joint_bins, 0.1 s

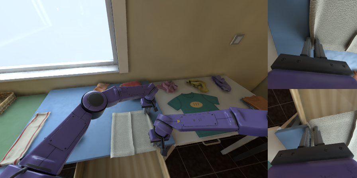R joints 108 32 57 122 73 69 -132, 373 -75 844, -1 5 -100, -29 96 5, 15. L joints 94 -3 63 51 84 88 -139, 582 -11 845, -2 5 -100, -29 95 5, 15. Torso joints 729. Base. Head 9 41. Camera 131 12 1453, 74 11 -66, 15 -99 0

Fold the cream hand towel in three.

128 127 128 128 128 128 129 27 128 130 128 130 128 128 128 27 128 128 128 128 128 128
